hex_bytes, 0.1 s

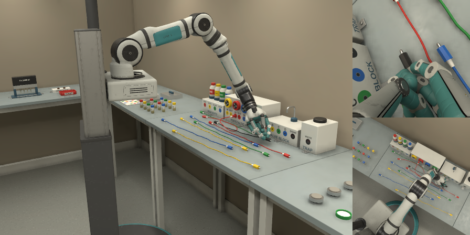R 404 543 1548, 31 77 -56, -37 64 67, 20, tips 0 31 93, 10 -2 148, -4 -9 129, 7 -12 111, -8 -3 147. Base. Camera 578, -1 27 96, 100 3 0

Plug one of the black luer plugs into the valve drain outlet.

8037E97EA800800800D8F800800800800800800800800800800800800800800800800800800
